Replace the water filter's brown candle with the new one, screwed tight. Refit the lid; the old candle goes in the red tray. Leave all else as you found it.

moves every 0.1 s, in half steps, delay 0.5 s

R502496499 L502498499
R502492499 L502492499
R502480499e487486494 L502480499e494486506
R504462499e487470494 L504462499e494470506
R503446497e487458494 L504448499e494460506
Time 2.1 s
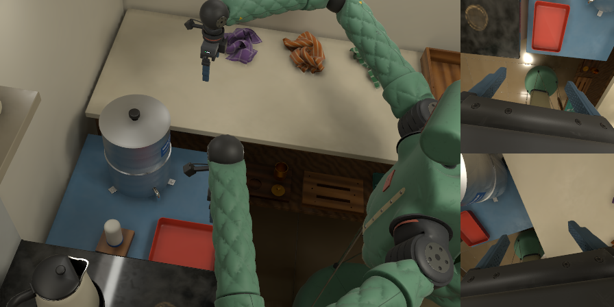C553 R511808566500600500527500596110e621772625 L518801431500600500526500596110e540765308

R503448497e485462494 L504450499e492462507
R502450499e485460494 L502450499e492460509
R502456499e487460494 L502456499e492462507
R502454499e487460494 L502454499e494462506
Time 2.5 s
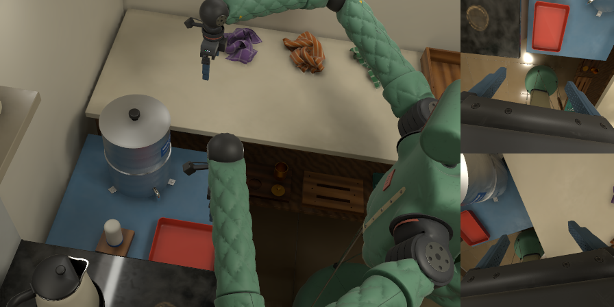C553 R511804566500600500527500596110e621768625 L518797431500600500526500596110e540761308

R502458499e485464494 L501458497e494464506
R502464499e488466496 L501466497e494464506
Re488480496 L502482499e493478504
Le492498507
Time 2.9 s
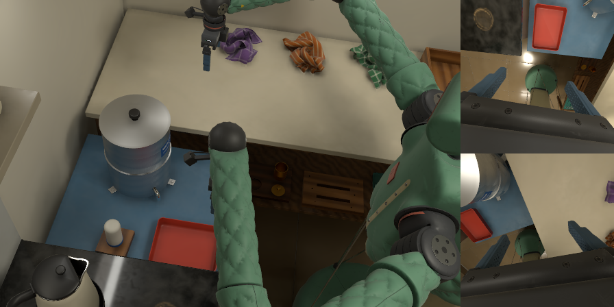C553 R511794566500600500527500596110e621759625 L518787431500600500526500596110e540752309

hold
hold
hold
R489500485500500500460
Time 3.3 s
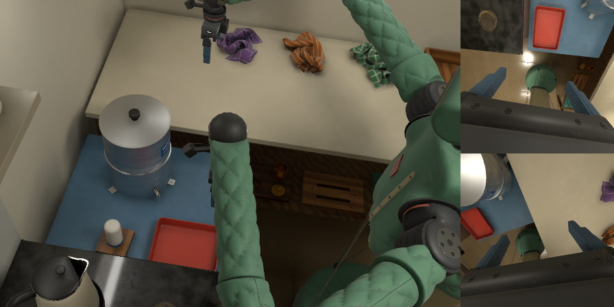C553 R511788566500600500527500596110e621752625 L518781431500600500526500596110e540744308

R469506470
R440518448
R421526436
R409530423e393506435
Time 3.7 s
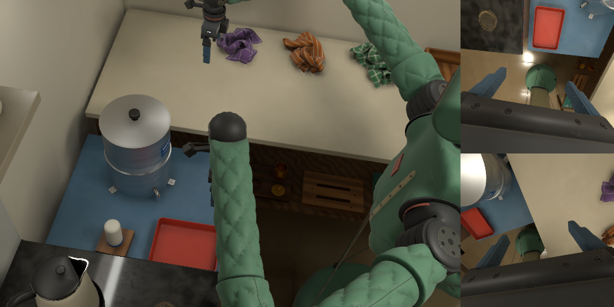C553 R511788566500600500527500596110e621752625 L518781431500600500526500596110e540745308

R403532419501500502500e390504425
R403530419e393510420
R402530417e392514412
R403530419
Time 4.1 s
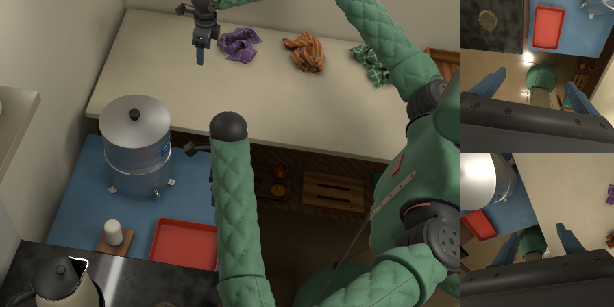C553 R500792557501600500526500596070e609752619 L518781431500600500526500596110e540745308

R404530421
R407530426
R416528431
R437520450
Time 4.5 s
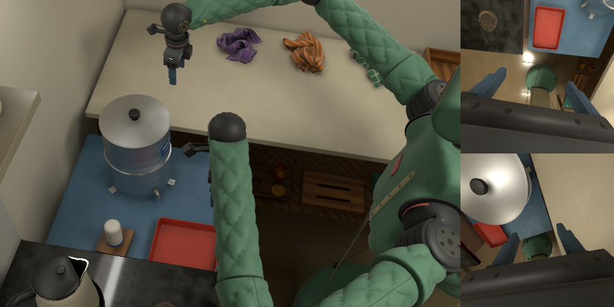C553 R479799541501600500526500596070e589753604 L518781431500600500526500596110e540744308

R460510469 L505496503
R483502487
hold
R503496503
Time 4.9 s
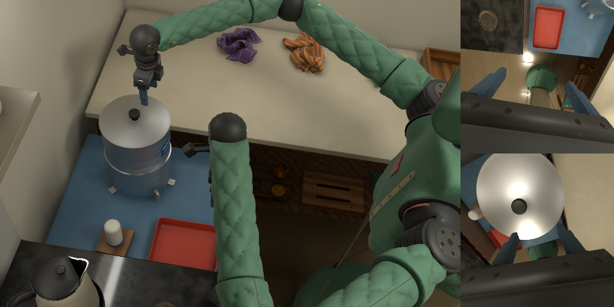C553 R459806525501600500527500596070e571756585 L518781431500600500526500596110e540744308

hold
hold
hold
R504496501
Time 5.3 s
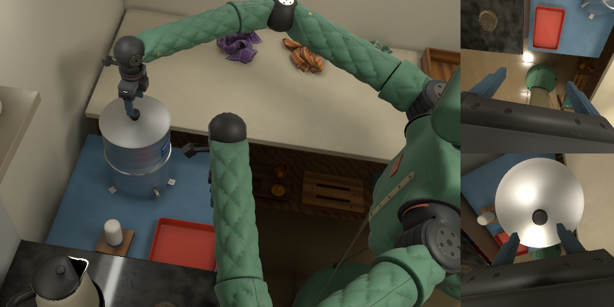C553 R453808521500600500527500596070e567757580 L518781431500600500526500596110e540744308

R505494503
hold
R505496503
hold
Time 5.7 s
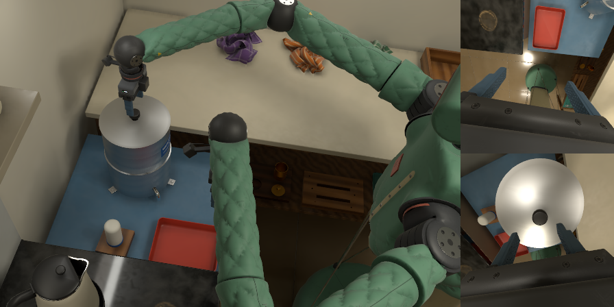C553 R453808521500600500526500596070e566757579 L518781431500600500526500596110e540744308

hold
R499510504
R497524510
R496540512
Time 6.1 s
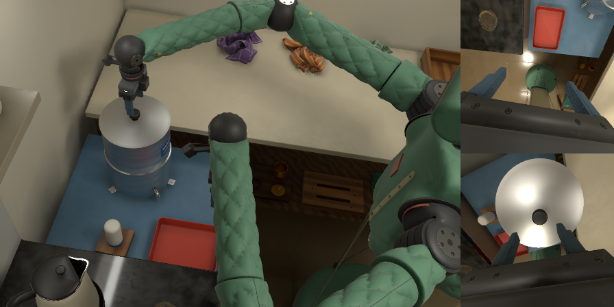C553 R453808521500600500526500596070e567757580 L518781431500600500526500596110e540744308

R496548512500500500486
R497552510
R498550507e486528484
R501538504
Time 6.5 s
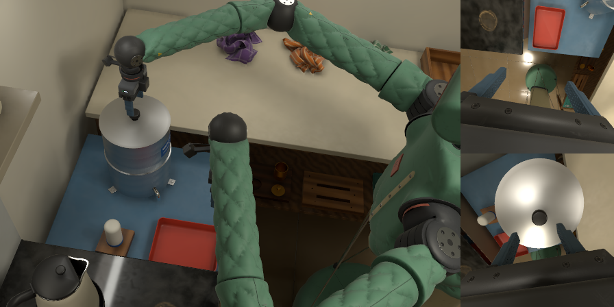C553 R453810521500600500527500596070e566759580 L518781431500600500526500596110e540744308

R503526501
R503514501
hold
R503498503
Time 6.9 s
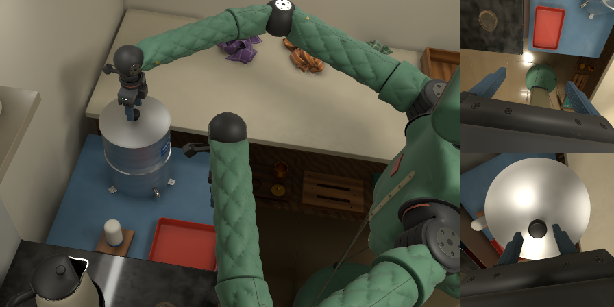C553 R451821523500600500526500596056e566763580 L518781431500600500526500596110e540744308

R503498503500500500460
R503498501500500500460
R504496501500500500460
R504496501500500500460
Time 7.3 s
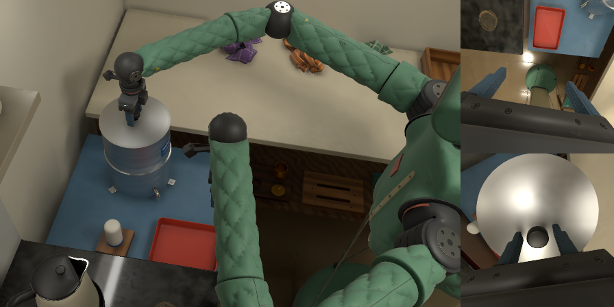C553 R451825523500600500527500596056e566765580 L518781431500600500526500596110e540744308

R503496501501500502490
R503496501501500502490
R503496501500500500490
hold
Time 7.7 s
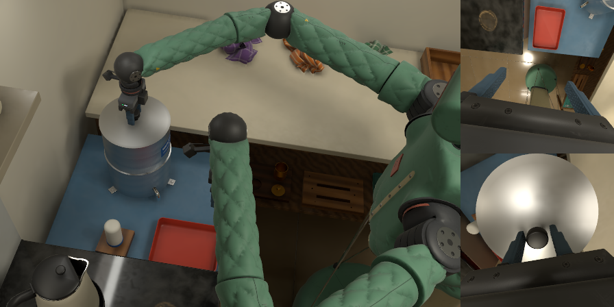C553 R451825523500600500526500596035e566765580 L518781431500600500526500596110e540744308

hold
hold
hold
hold
hold
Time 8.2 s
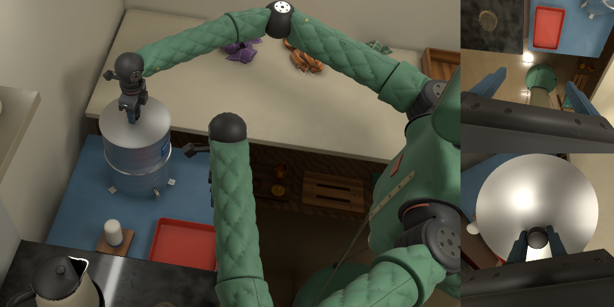C553 R451825523500600500526500596035e566765580 L518781431500600500526500596110e540744308

R505496503
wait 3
R503480501 L492502515500502500460
R504464505 L481508532500504500460
R506446513 L464518556500508500462
R510436524 L451524574500510500500
R515420539498502501500 L443528587501512502500e444508591
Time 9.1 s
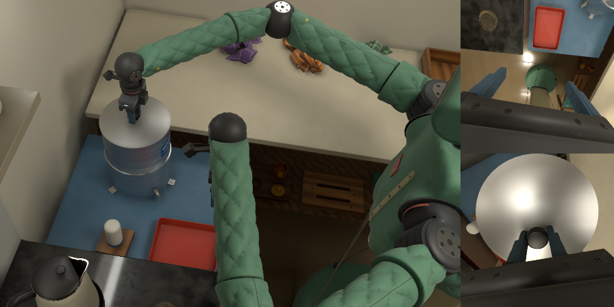C553 R451825523500600500526500596035e566765580 L518781431500600500526500596110e540744308

R522416554 L437532593501512502500e444510597
R531430578500502500500 L433532596501514502500e445512605
R539458597 L435532596501514502500e447520606
R543482614500502500500 L433532596501514502500e452522607
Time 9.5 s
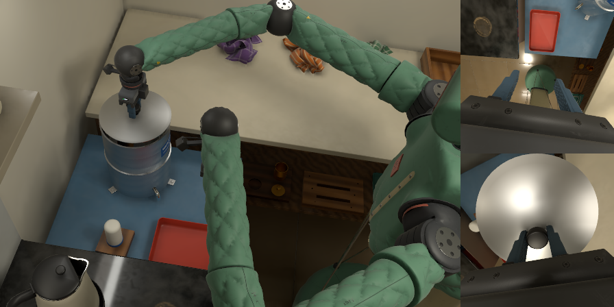C553 R452816526500600500526500596035e567761582 L511785441501600500531500595066e533745318

R543492621 L433534596501512502500e456524608
R544496624500502500500 L433534595501512502500e460524613
R547496626 L433532595501514502500e464526613
R548494623500502500500 L434530592501514502500e470528616
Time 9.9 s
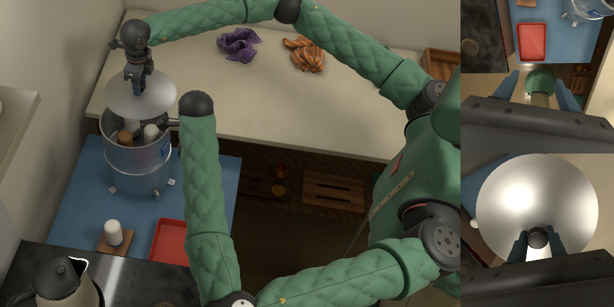C553 R458804541500600500528500596035e575755591 L497792460501600500540500592066e523746337

R548494623502502499500 L431532595501514502500e475530618
R543494614502502499500 L432534593503514501500
R539494603 L430534593503514501500
R530494576500502500500 L430534591501514502500
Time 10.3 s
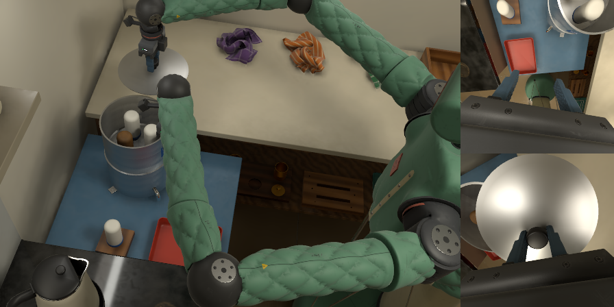C553 R466804566500600500529501596035e588756604 L483800480501600499548500588066e516749358

R520494552 L431532591501512504500
R510494524 L436530585501512504500
L444526572501510502500
L457518555501508502500
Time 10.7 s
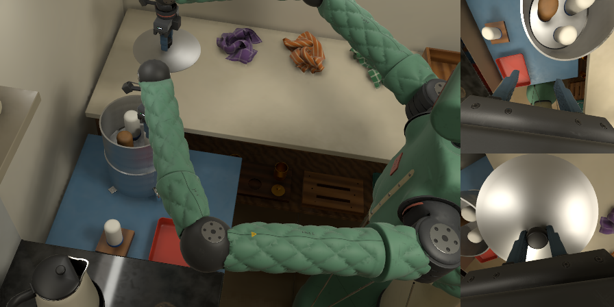C553 R475804591500600500530500595035e601758614 L469807500501600500557500582066e512754380

L472510535503506501500
L487502517
hold
R503494497
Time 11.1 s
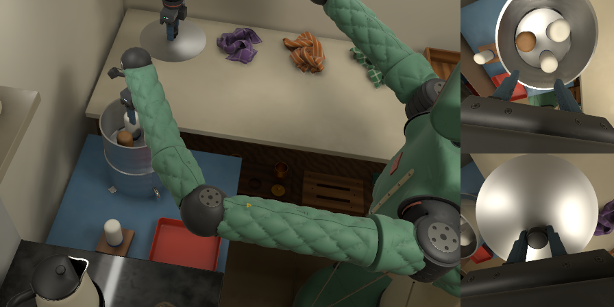C553 R478804598500600500530500595035e604758617 L455815518501600499564500577066e512759403

L503496497501500502500
hold
hold
hold
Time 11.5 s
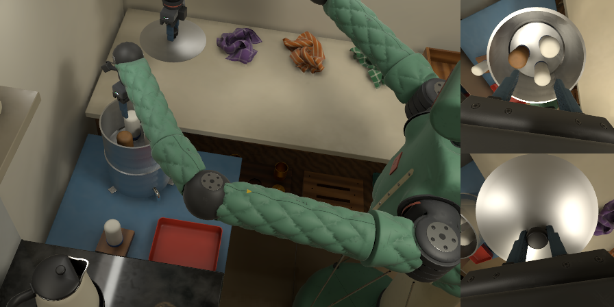C553 R478803598500600500530500595035e604758617 L452816524501600500566500575066e513761411

hold
R502494493 L503494495
R501494491 L502492493
hold
R501494496 L503496495
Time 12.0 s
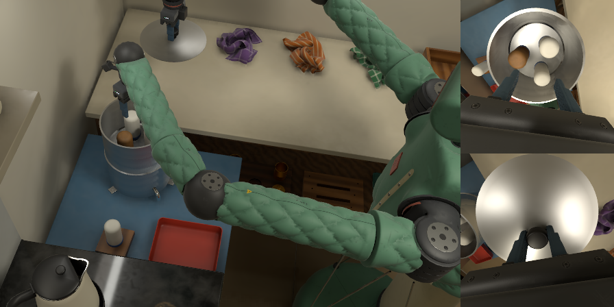C553 R478804598500600500530500595035e604758617 L452816524500600500566500575066e513761411

hold
hold
L493510485
L482526470
L468546456
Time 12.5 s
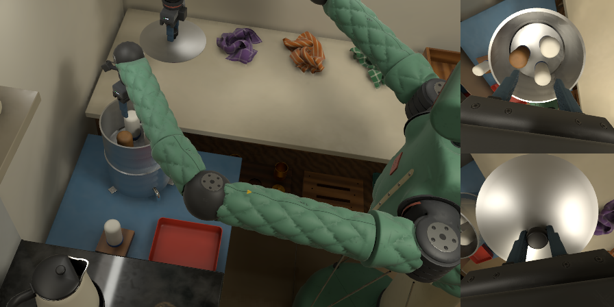C553 R478803597500600500530500595035e604758616 L452816523500600500566500575066e513761410

L464556451
L471568459
L483572474
L494572487
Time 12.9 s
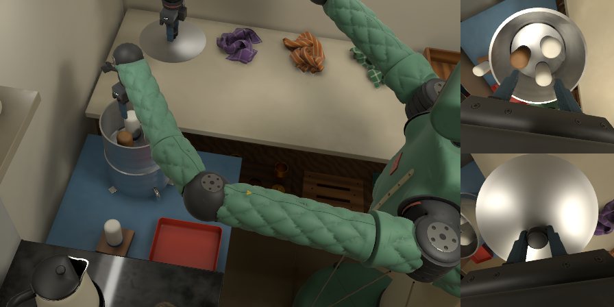C553 R478803597500600500530500595035e604758616 L450819521500600500566500575066e512762408

L500572494
L503558497
L503548497e504532530
Re476502485 L501524497e502520531
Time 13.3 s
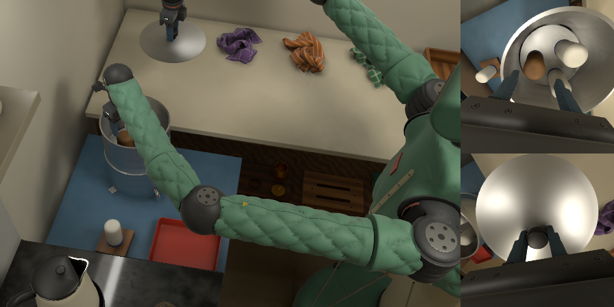C553 R477804597500600500530500595035e604758616 L444832513500600500566500575066e511770404

Le505518532
hold
L503496497500500500460
L503496497500500500460
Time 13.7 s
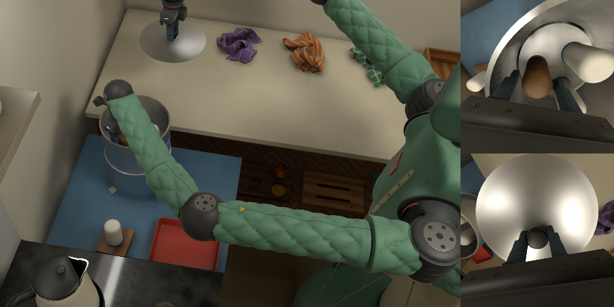C553 R477804597500600500530500595035e604758616 L443846513500600500566500575066e511776405

L503496497500500500460
L501496497500500500460
L501496497500500500490
L501496497500500500490
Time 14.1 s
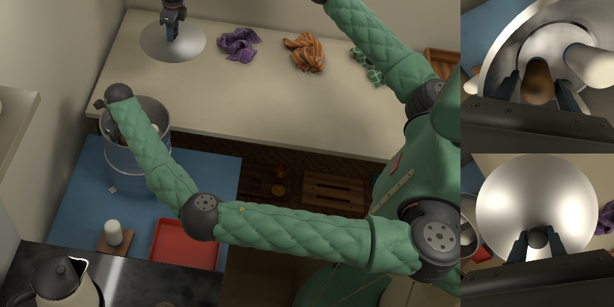C553 R478803597500600500530500595035e604757616 L443847513500600500566500575066e511776405

L501496497500500500490
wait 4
L501496497500478500500
L501496497500452500500
L501496497500422500500
L501496497500402500500
L501496497500392500500
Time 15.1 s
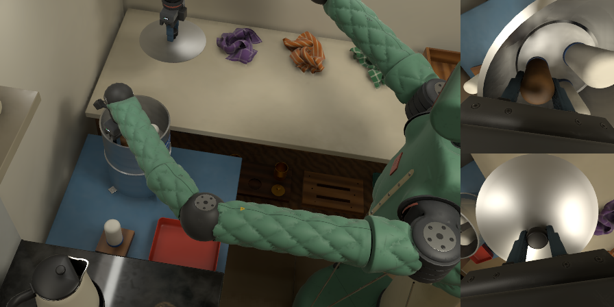C553 R477803597500600500530500595035e604757616 L443847513500600500566500575049e511776405

L501496497500390500500
L501496497500390500500
L501496497500390500500
L503496497500392500500
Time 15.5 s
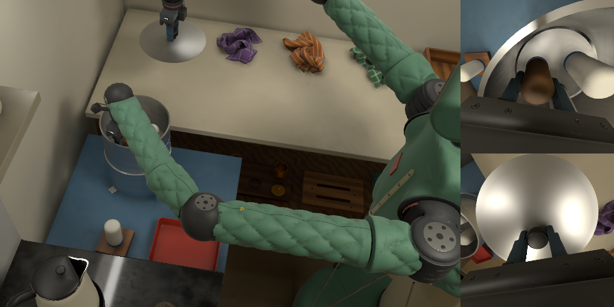C553 R478803597500600500530500595035e604757616 L443847513500600500532500595049e511776405

L503496497500390500500
Re478506486 L503496497500394500500e505504532
L503496497500394500500
L503496497500390500500
